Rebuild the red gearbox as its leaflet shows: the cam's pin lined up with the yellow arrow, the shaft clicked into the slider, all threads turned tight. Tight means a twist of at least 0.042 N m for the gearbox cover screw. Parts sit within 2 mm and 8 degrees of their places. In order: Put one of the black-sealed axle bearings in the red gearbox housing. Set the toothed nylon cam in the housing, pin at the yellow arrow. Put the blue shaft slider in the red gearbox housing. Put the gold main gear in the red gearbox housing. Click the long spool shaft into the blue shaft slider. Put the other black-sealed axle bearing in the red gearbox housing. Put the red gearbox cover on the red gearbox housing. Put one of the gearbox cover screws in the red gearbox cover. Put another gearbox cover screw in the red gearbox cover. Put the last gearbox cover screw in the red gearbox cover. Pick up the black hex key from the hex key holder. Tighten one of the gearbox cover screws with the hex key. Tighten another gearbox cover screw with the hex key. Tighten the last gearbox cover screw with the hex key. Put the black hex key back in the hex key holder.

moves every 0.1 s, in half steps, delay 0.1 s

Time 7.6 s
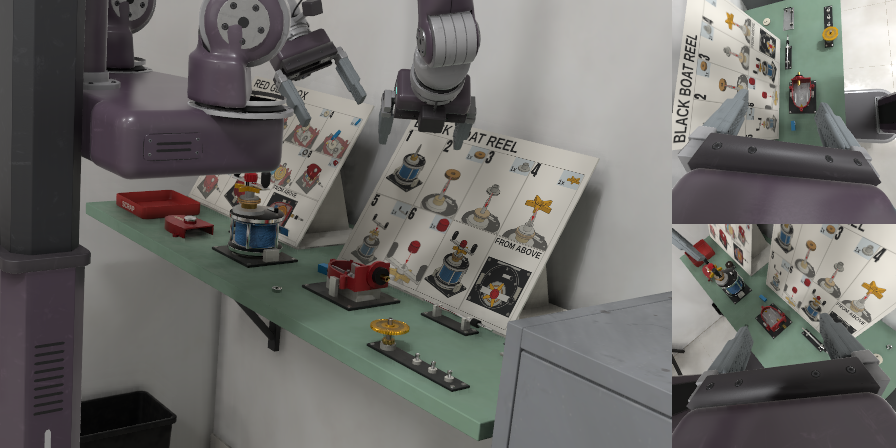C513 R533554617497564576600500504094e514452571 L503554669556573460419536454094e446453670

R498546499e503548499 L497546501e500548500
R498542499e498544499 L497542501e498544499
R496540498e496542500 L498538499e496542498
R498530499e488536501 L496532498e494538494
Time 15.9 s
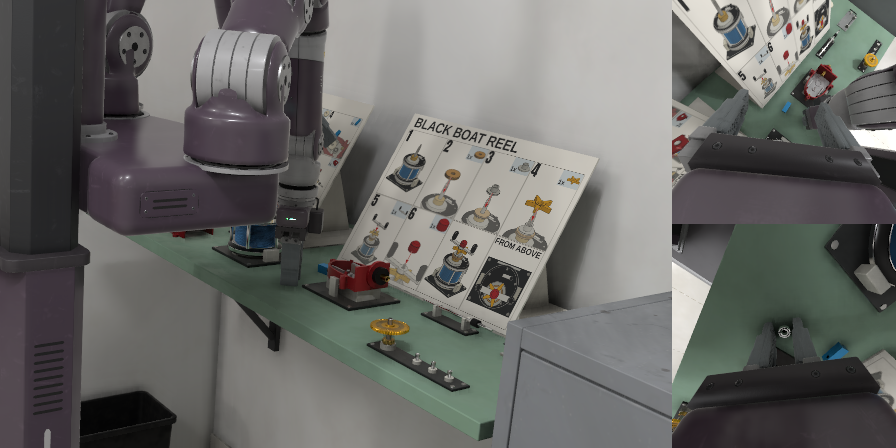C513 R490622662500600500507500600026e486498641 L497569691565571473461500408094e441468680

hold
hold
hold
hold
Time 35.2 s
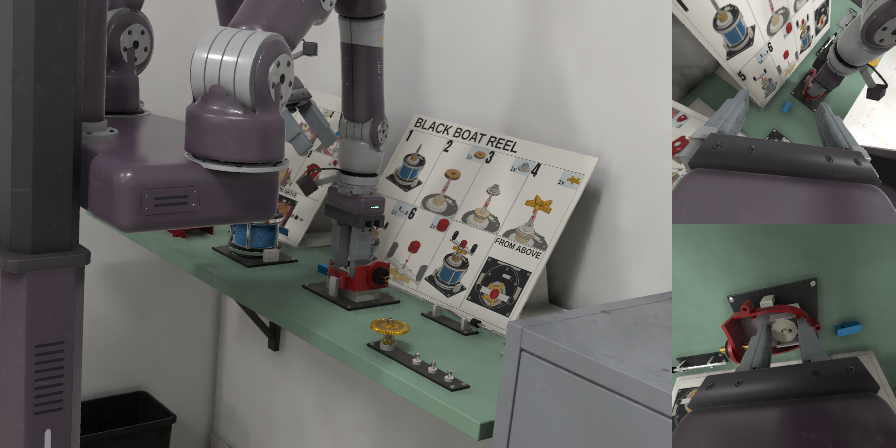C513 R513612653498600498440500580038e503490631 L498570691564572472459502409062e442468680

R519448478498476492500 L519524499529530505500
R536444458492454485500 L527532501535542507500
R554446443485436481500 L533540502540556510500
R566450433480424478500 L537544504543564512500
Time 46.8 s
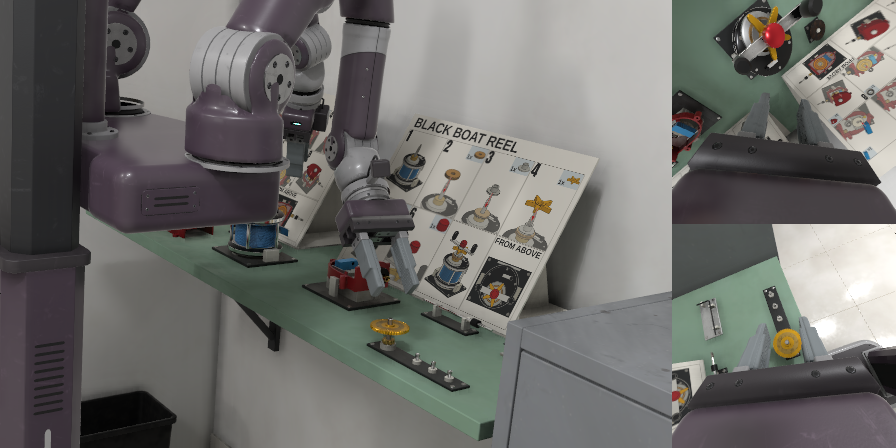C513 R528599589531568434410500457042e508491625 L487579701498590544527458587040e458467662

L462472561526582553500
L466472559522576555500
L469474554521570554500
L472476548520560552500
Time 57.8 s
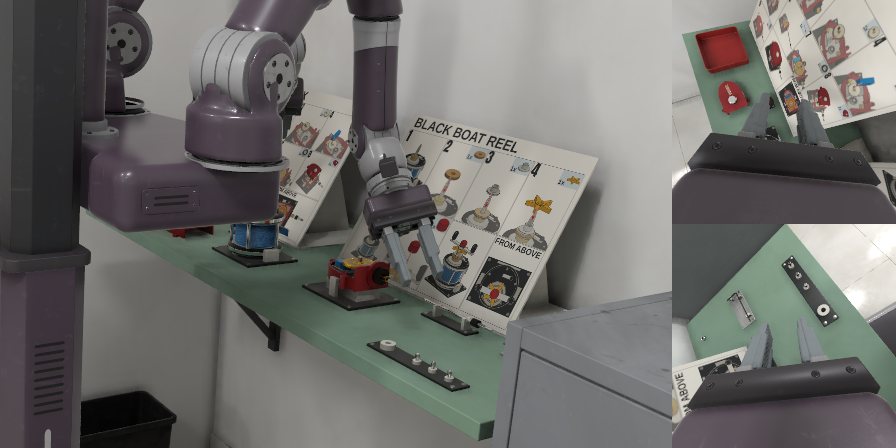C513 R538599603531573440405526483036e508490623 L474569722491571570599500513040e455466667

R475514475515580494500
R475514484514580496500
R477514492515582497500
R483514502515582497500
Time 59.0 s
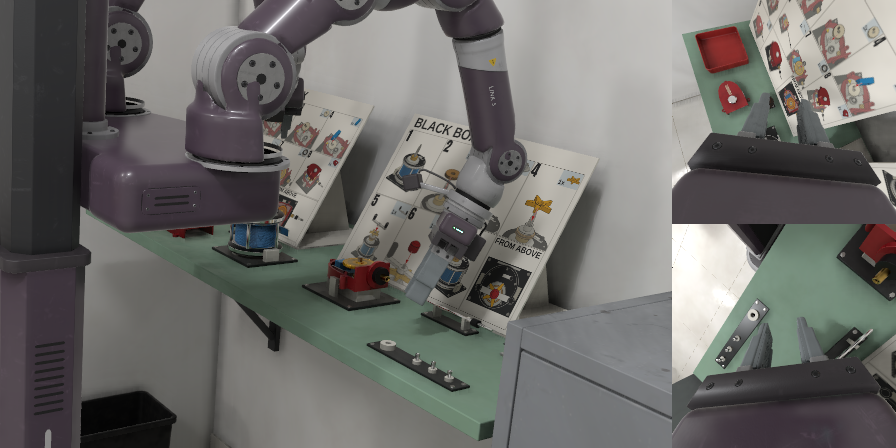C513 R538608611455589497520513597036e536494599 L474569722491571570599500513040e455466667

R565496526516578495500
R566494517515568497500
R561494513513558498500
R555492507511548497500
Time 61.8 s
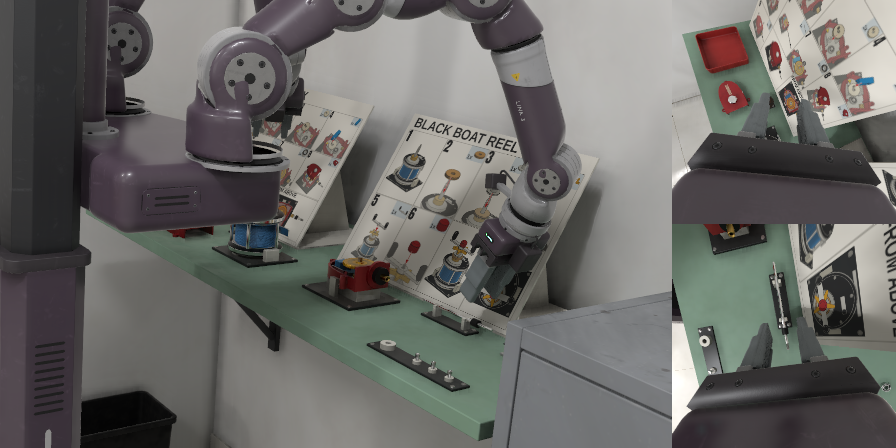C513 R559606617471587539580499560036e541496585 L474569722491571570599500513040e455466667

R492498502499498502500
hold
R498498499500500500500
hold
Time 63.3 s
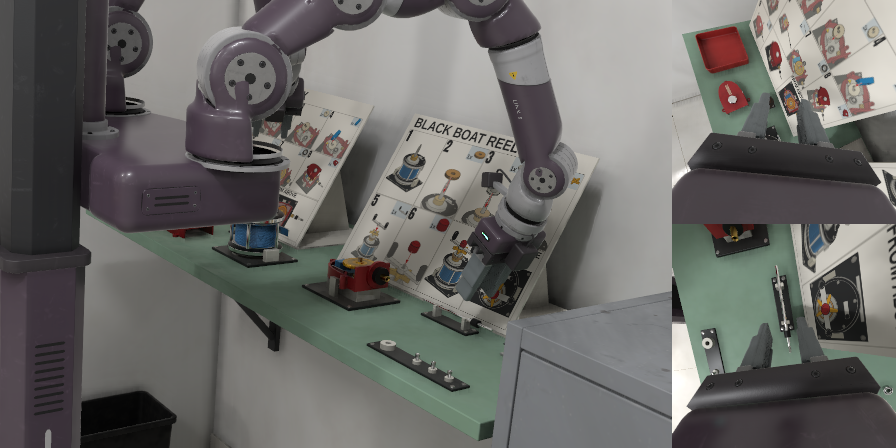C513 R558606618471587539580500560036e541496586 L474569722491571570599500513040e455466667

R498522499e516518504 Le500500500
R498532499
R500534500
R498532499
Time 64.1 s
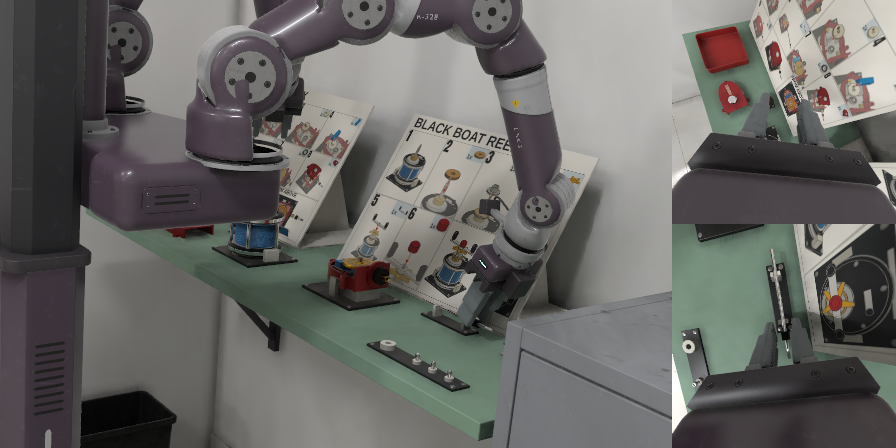C513 R558617617471587539580500560022e545504587 L474569722491571570599500513040e455466666

hold
hold
R500498500501500498478
hold
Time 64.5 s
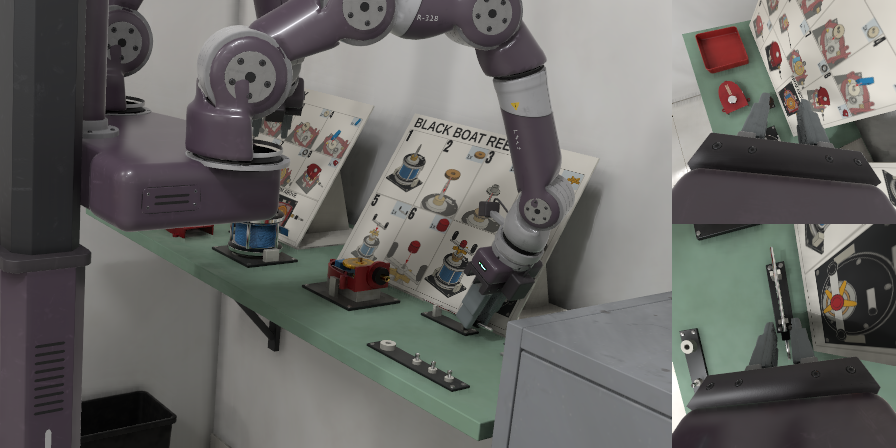C513 R559617617471587539580500560011e545504587 L474569722491571570599500513040e455466667

hold
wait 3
R497482501
R492466498500500500500
R473458492
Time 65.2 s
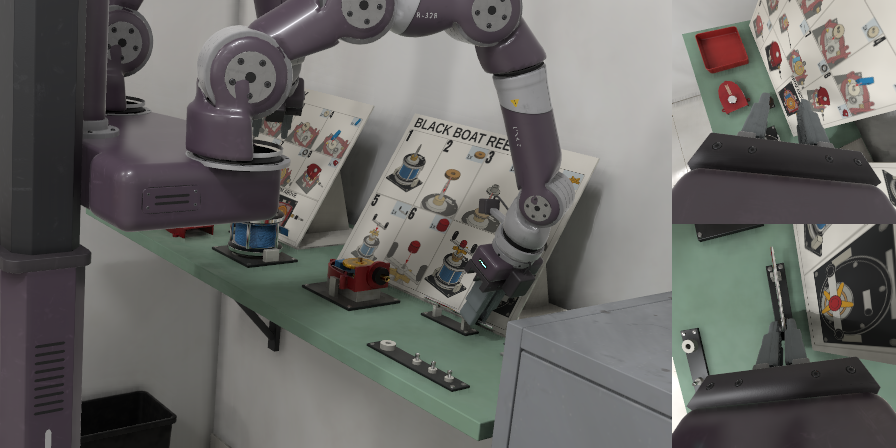C513 R558614617471587539580499560011e544501586 L474569722491571570599500513040e455466667

R450458484
R443470483
R450484484
R467500489
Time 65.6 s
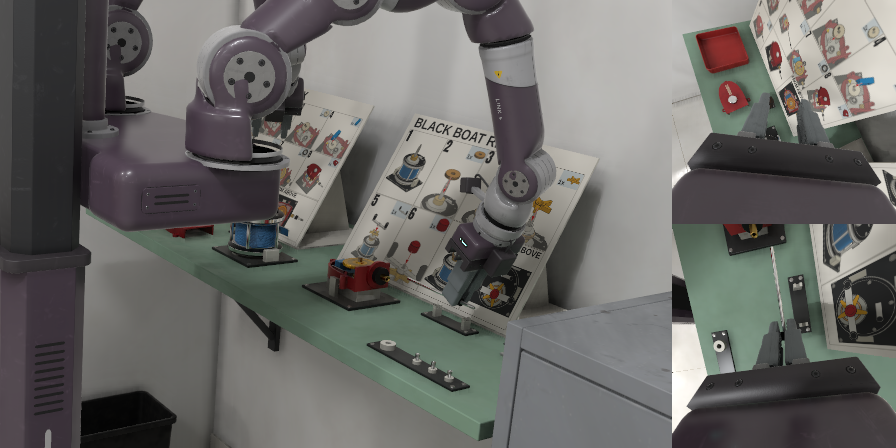C513 R549608614472587539580499560011e539493584 L474569722491571570599500513040e455466667

R485510494
hold
R498504499
hold
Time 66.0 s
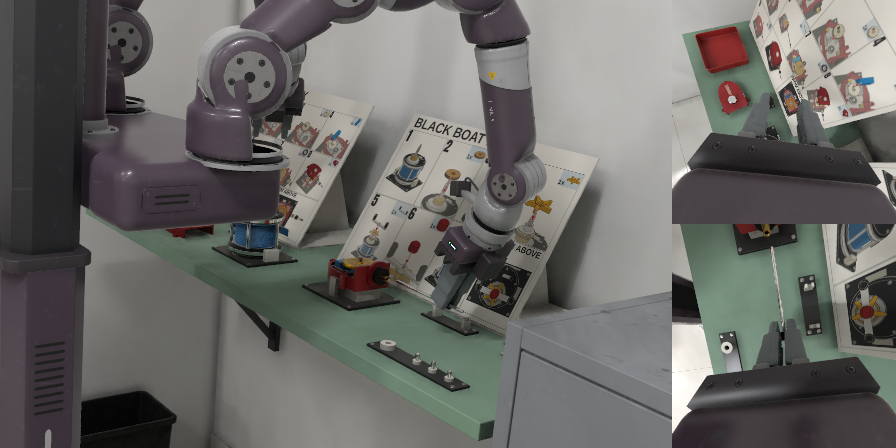C513 R547609613471587539580500560011e540494584 L474569722491571570599500513040e455466667

hold
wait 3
R496498503
R493498505
R491498509
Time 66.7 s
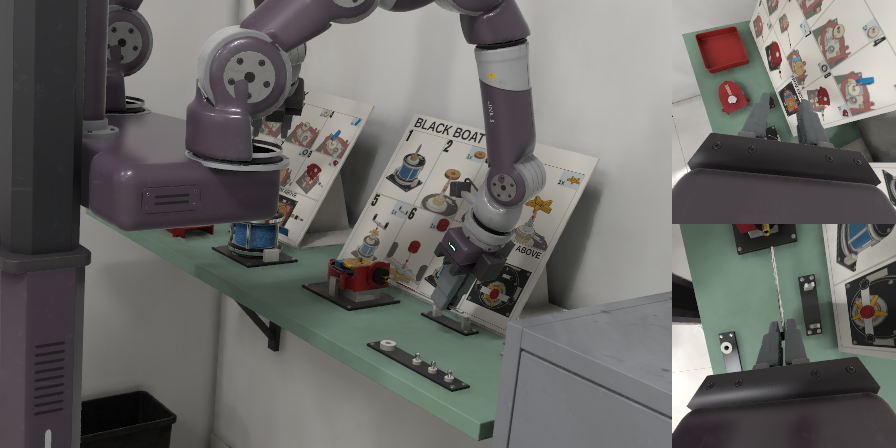C513 R547610614471587539580500560011e540494585 L474569722491571570599500513040e455466667

R491498509500498500500
R489498508
R491498509
R491498509
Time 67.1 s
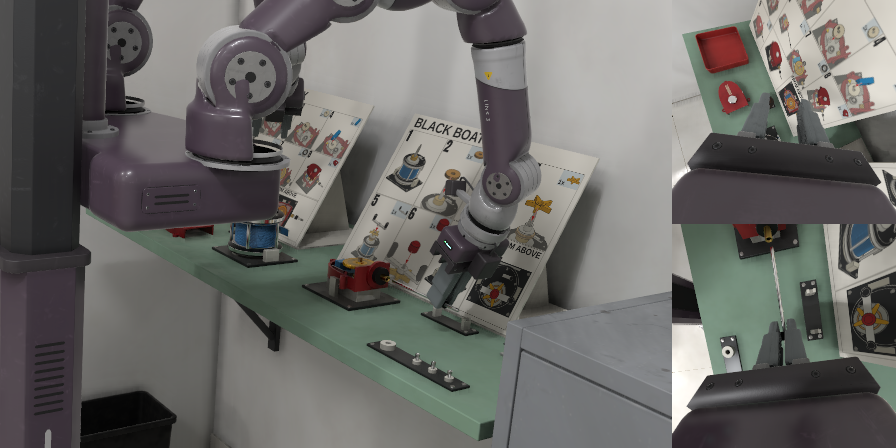C513 R545610615471587539579500561011e539494586 L474569722491571570599500513040e455466667

R493498508
R493498508
R493498508
R492500507
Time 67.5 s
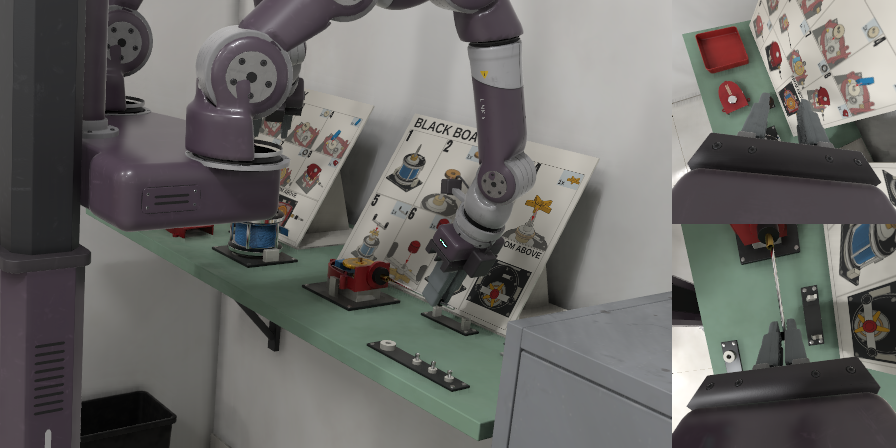C513 R544610617471587539579500561011e538494587 L474569722491571570599500513040e455466667

R493498510
R493498510
R494498506
hold
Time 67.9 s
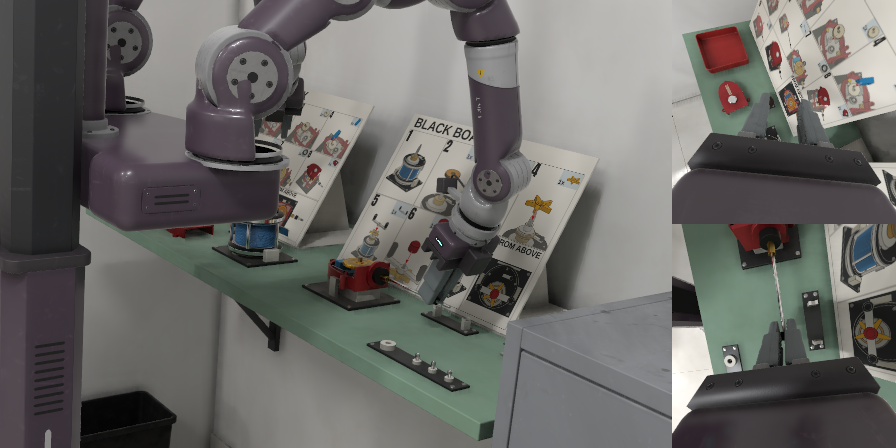C513 R542610619470587539579500561011e538493589 L474569722491571570599500513040e455466667

hold
R496498503 L499500497500500500460
R493498510 L508504481495498497500
R485498519 L519510465488494493500
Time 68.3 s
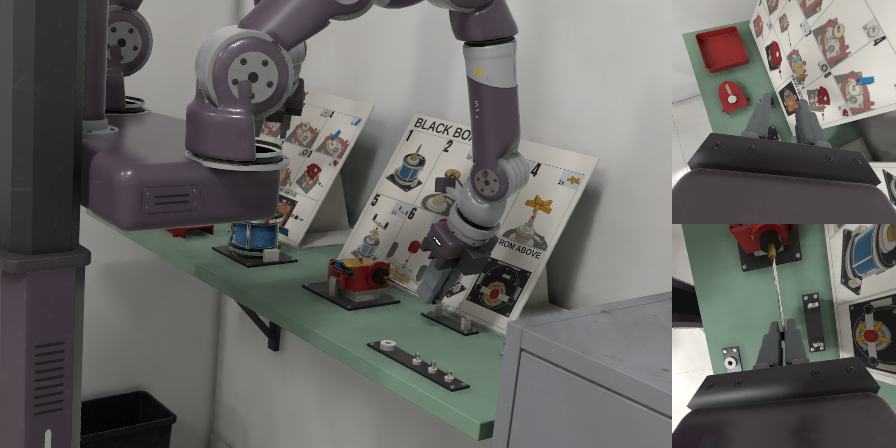C513 R542610620471587539579500561011e537493590 L475570721491572569599499514005e456466666

R478498529 L530518444479490489500
R472498535 L540526426474486486500
R474498536 L552530408467480482500
R477498531 L562534395460478481500
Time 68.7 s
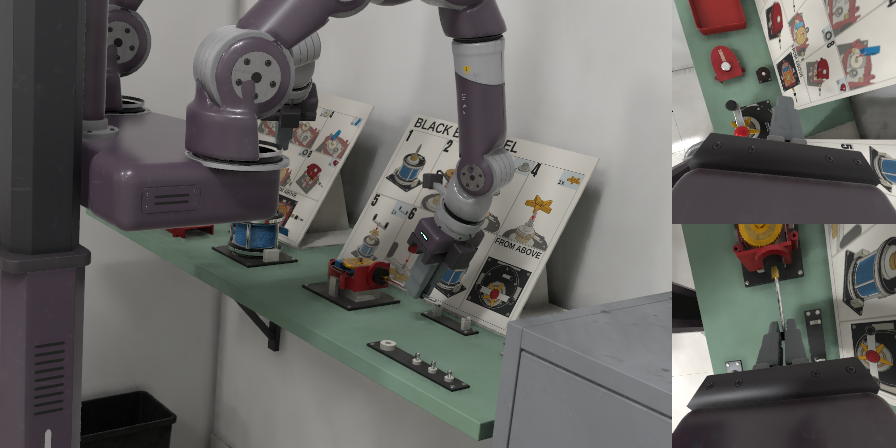C513 R537610626471588538579500561011e534493595 L484575706492583555597493524000e459465662

R479498527 L565534388458476482500
R482498524 L564536387457474483500
R485498519 L564534387457474486500
R490498515 L565534388457474486500
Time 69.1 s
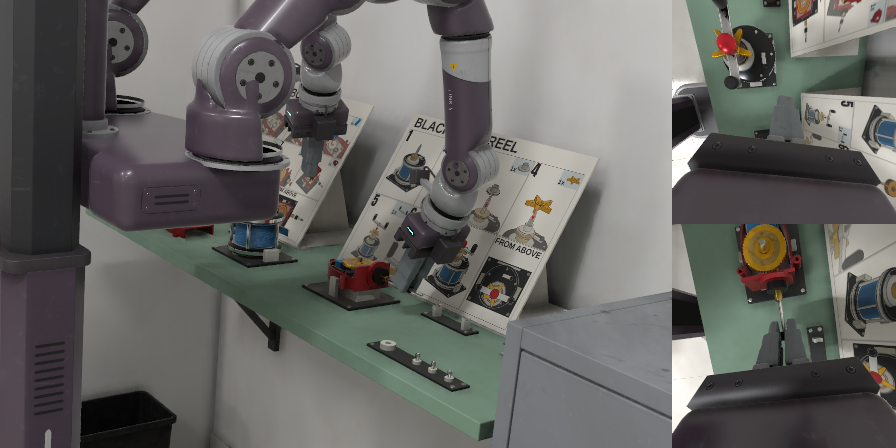C513 R533610631471588538579500561011e532493599 L498582683496596528589491544000e466468657

L561538392458474489500
L554544404462478491500
L539558432472484494500
L520566463484490496500
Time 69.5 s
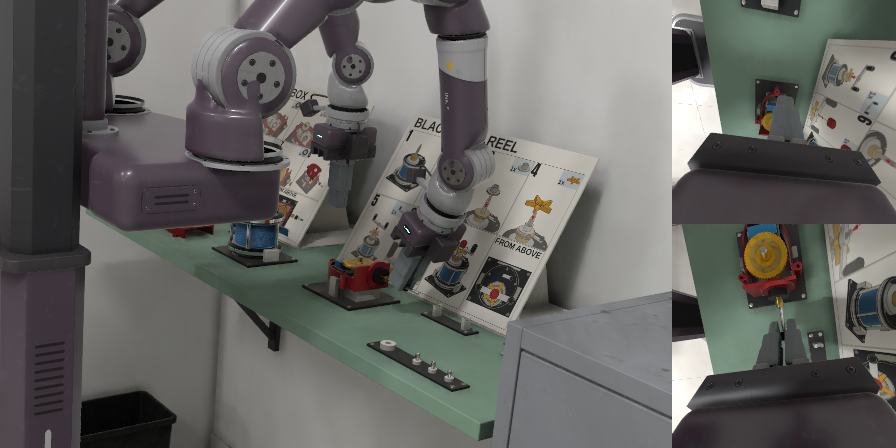C513 R532610632470587538579500561011e532493600 L509592664499600504581498559000e475475655

L507564483492496498500
L501554494
L498538499
L497522501
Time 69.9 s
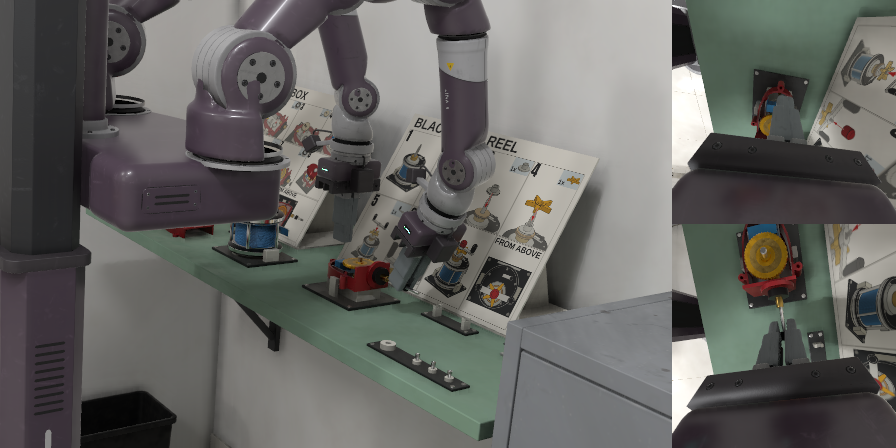C513 R532610632470587538579500561011e532493600 L511604662500600501580500560000e481484656

L496512500
L497504501
hold
hold
hold
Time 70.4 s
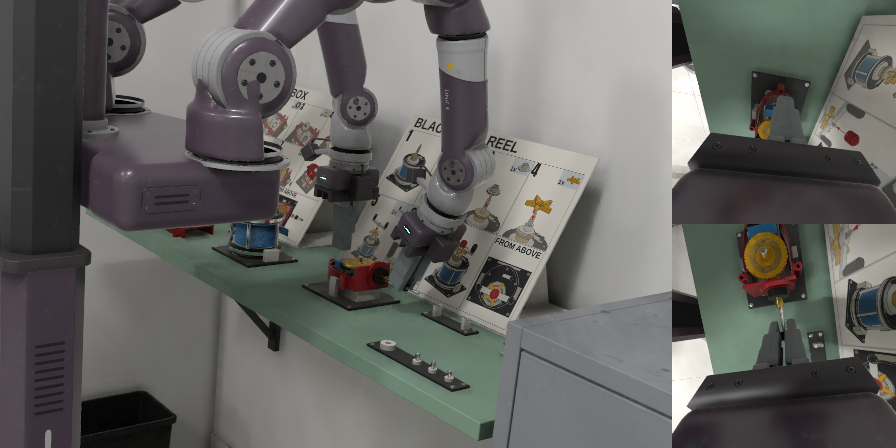C513 R532610632470587538579500561011e532493600 L511605662500600501580500560000e482485656

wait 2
R498498504 L498502499
R496498507501502498500 L500506500498500499500
R493498508 L501508503
R493498510 L499510502
R493498510502502501500 L499510502
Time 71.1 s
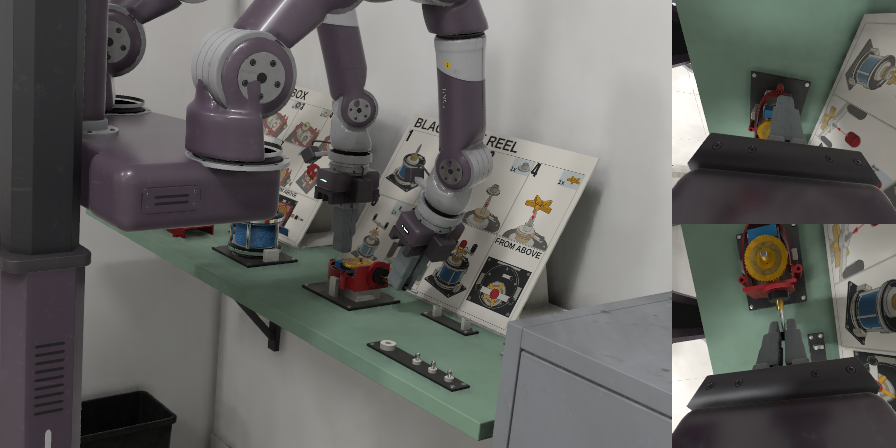C513 R531610633471588539579499561011e531492601 L511607663500600500580500560000e482486657

R493498510 L498510499
R494498511 L498510499
R494498511 L498510499
R494498511 L498508499
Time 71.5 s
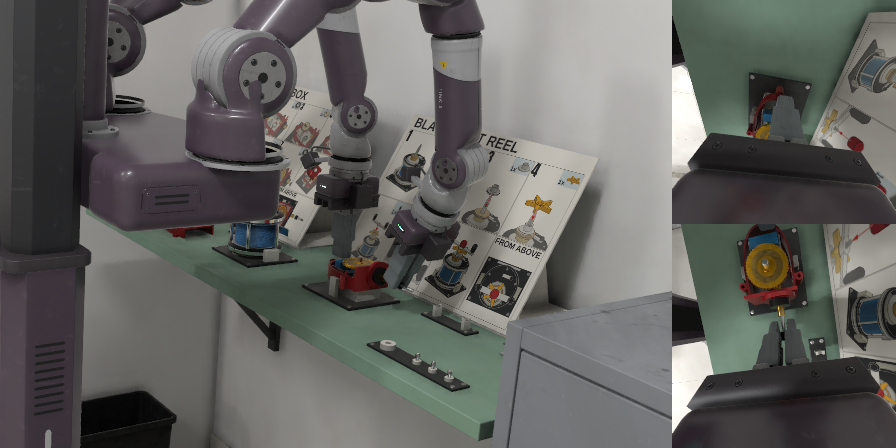C513 R530610635471587539580500560011e530493602 L511609662500600500580500560000e484488657

R495498509 L501504498
R496498507 L501500498
R496498507
R496498507
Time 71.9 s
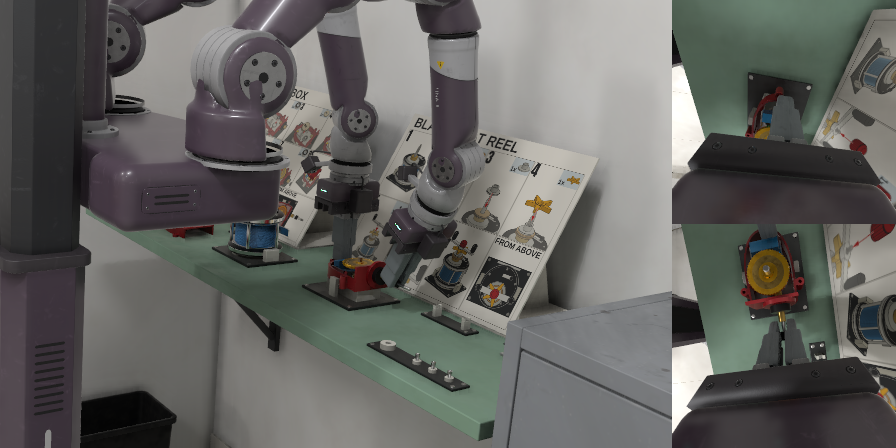C513 R529610636471587539580500560011e529493603 L511610662500600500580500560000e484489657

R496498507
hold
R497498505
R499498502
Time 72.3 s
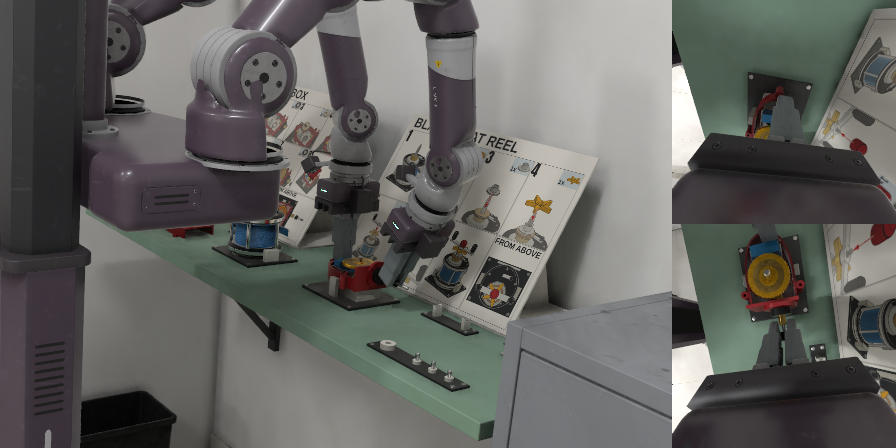C513 R529610637471587539580500560011e529492603 L511610662500600500580500560000e484489657

hold
hold
hold
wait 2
R500498504500500500500 L498498499
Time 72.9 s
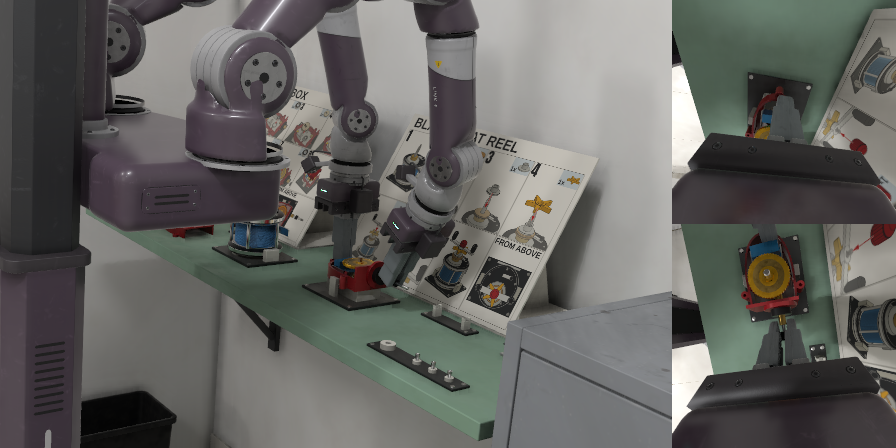C513 R529610637471587539580500560011e529493603 L511610662500600500580500560000e484489657

L499496497
R499500506 L502498496
R498500508 L503498495
R497500510
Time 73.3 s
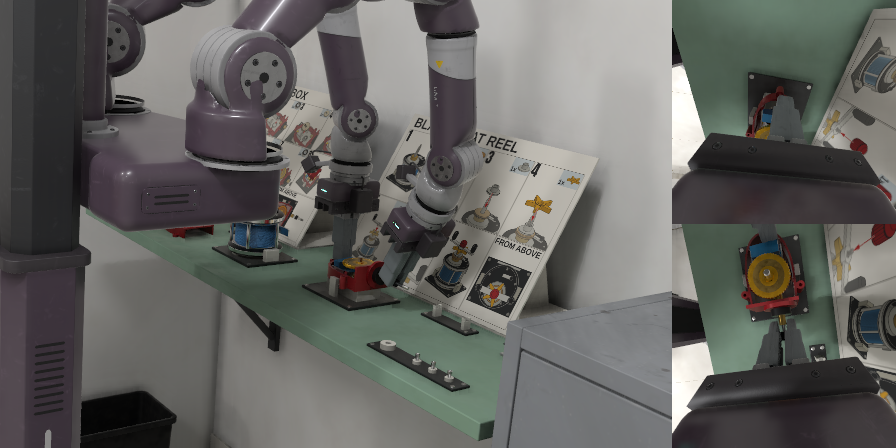C513 R529610637471588538579500561011e529492604 L511610662500600500580500560000e484489656

R494500511 L504498493
hold
L503498495499500497500
hold
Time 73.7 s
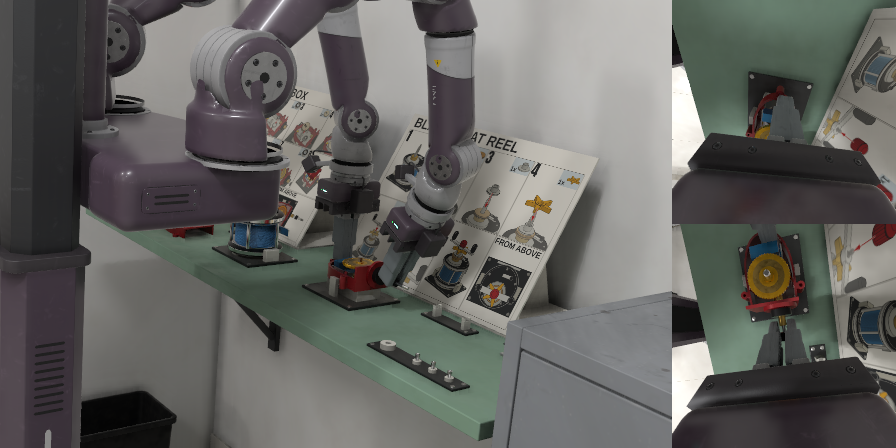C513 R528610637471588538579500561011e529492604 L511610662500600501580500560000e484489656

hold
R498500508 L502498496
R499498506 L501498498
R500498504 L499498502
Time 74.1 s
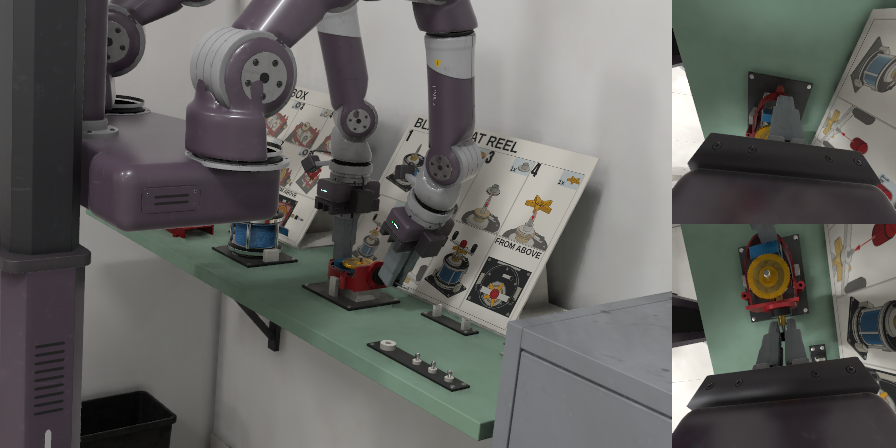C513 R528610637471588538579500561011e529492604 L511610662500600501580499560000e484489656

R502498501 L498498504
R503498499 L495500504
R504496497 L496500503
R504496497
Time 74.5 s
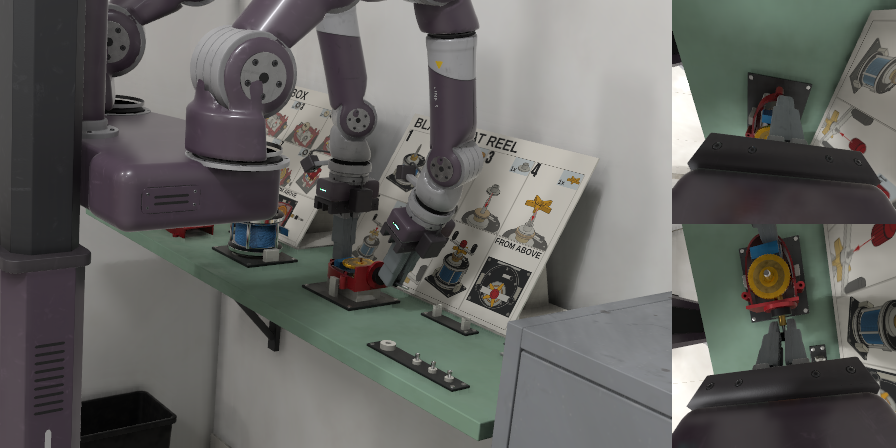C513 R529610637470587539579500561011e529493603 L511610662501600500580499560000e484489657

hold
hold
R502498501501500498510
R501498503501500498509
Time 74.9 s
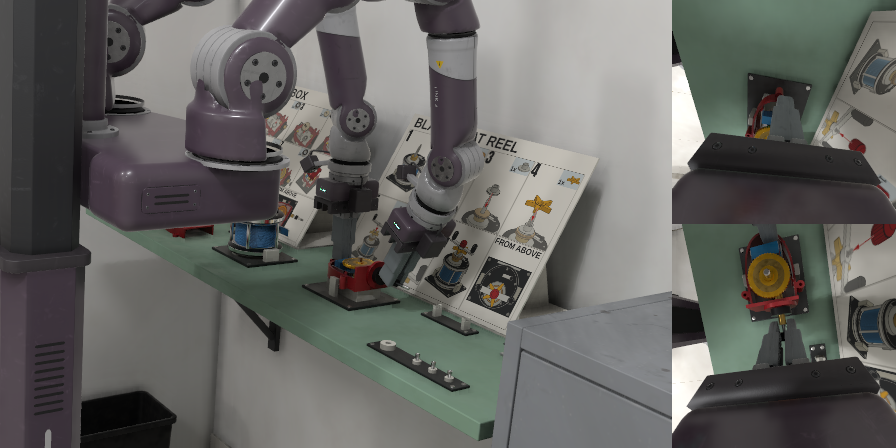C513 R529610637471587539579500561021e529493603 L511610662501600500580499560000e484489657

hold
hold
hold
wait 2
R498484499 L498478499
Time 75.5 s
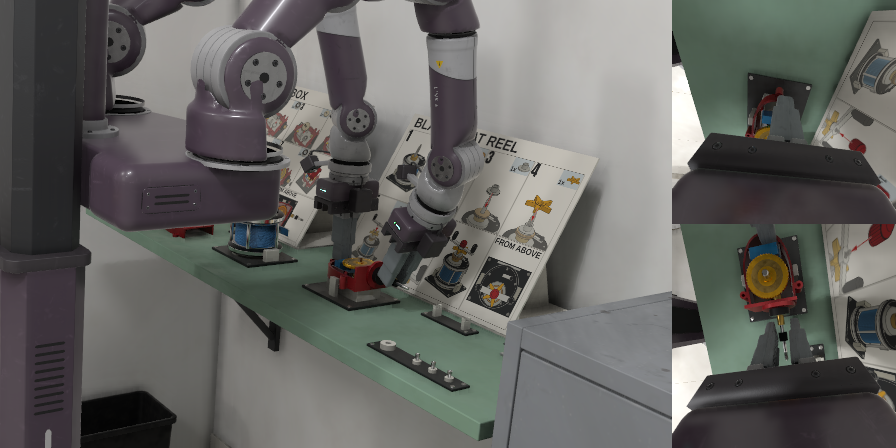C513 R529610637471587539579499561020e529493603 L511610662501600500580499560000e484489657

R499470493498500499514 L498456499
R508464468498504499500 L497430501
R517468439498506499500 L497414505501494498500
R534474412496512498500 L492414527500466496500
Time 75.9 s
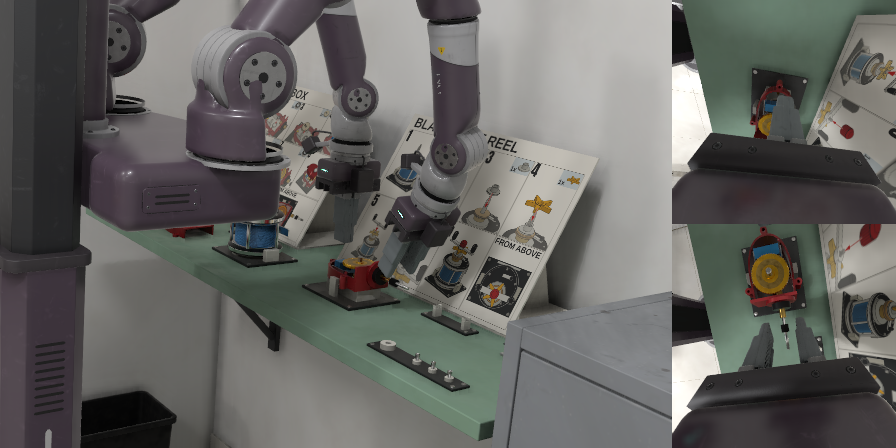C513 R531604633472588539581499559034e528488600 L511600663501600500579499561000e480482656

R552478401496522495500 L483430552500436491500
R586484421495542493500 L479460573499414486500
R614488453494560490500 L477484581498406483500
R634490479497570489500 L475498584494404481500
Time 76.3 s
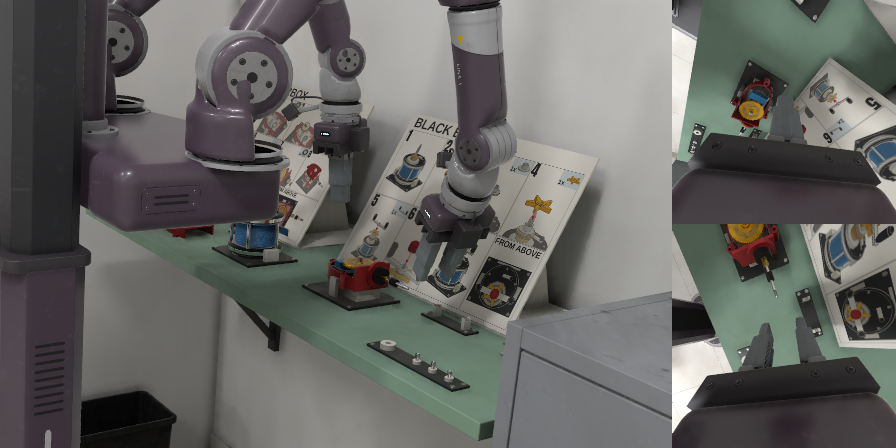C513 R549600615488590543594496534034e532483584 L507588676511599503534494594000e468471662

R641490492502576488500 L475500584492402482500
R642488495509576487500 L476498582488402480500
R642488495516576488500 L474498581486404479500
R642486495522576489500 L473498583485404478500
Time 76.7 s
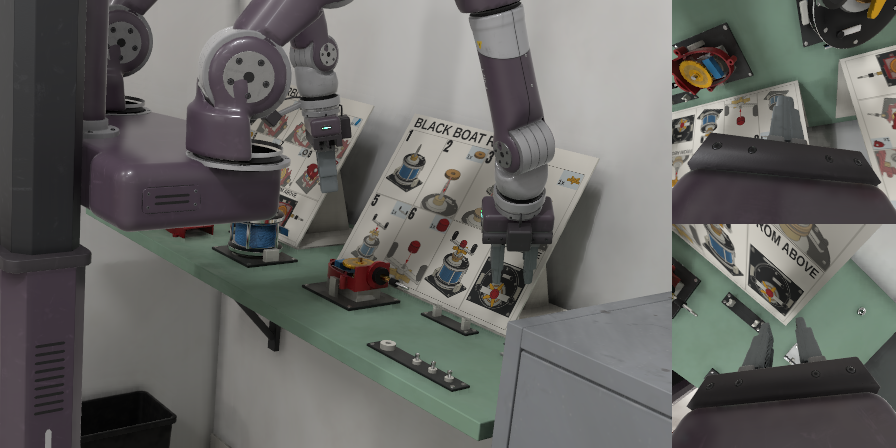C513 R578598615518587546598490481034e535487581 L502587693523597506465502594000e461470672

R642486495527574487500 L473498583480404478500
R637486495532570488500 L472498581478406477500
R627490496533562489500 L472498578477408476500
R602510496530548491500 L466498571473410474500
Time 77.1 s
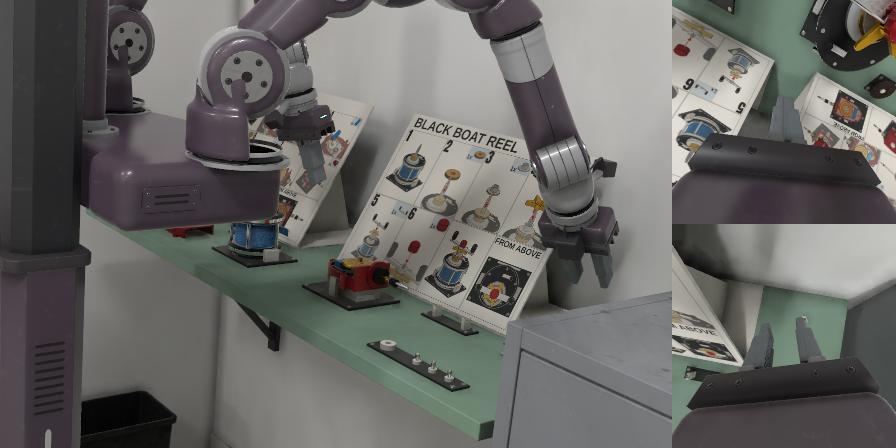C513 R606596615545575548577494436034e540496580 L497587710534594510416525549000e452474679

R574532497523536492500 L462496561469410474500
R540546497513520493500 L455496553467410473500
R513548498 L450496546465412472500e457508525
R501538498502502496500 L448496542463416471500e459506530
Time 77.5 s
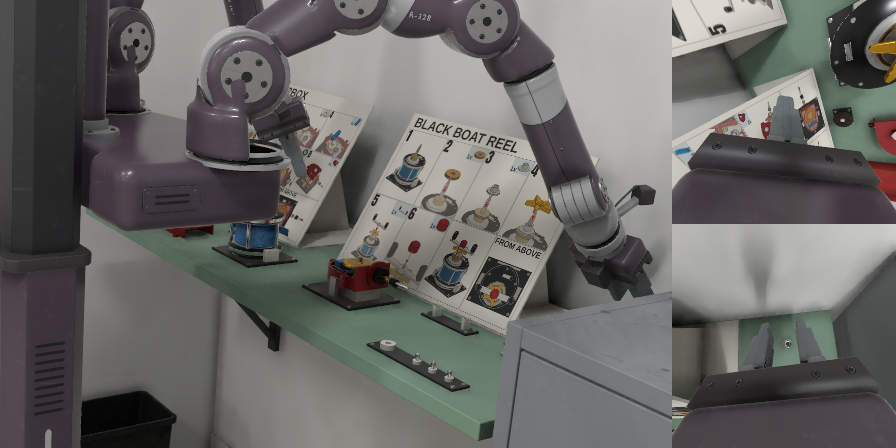C513 R617605615555569547565500424034e544509580 L488587721545588514414547482000e442476683

R498526499501502498500 L447496544459416471500
R498512499 L448498545454418471500
R498504499 L448496545453420470500
L448496542451422469500
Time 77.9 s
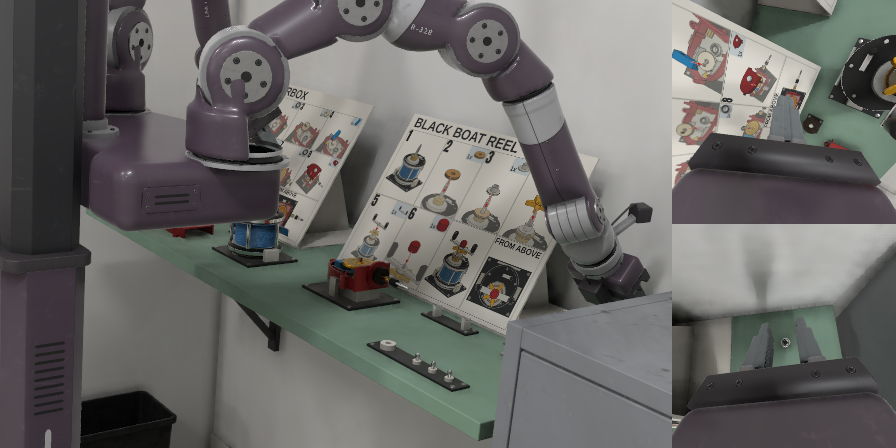C513 R617609614556568547565500424034e545512580 L478586729554583516447548430000e436477689

R498500499 L448496542451422469500
L450496541451426469500
L454500539450434471500
L461518534457446474500
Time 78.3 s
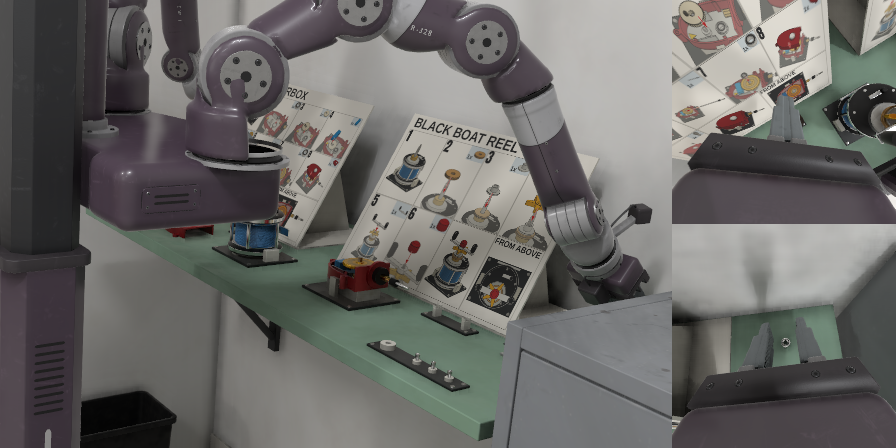C513 R617609615556568547565500424034e545513580 L466586739564574520510517402000e424480699

L470538527468458480500
L482550513482476488500
L492552502
L499540497
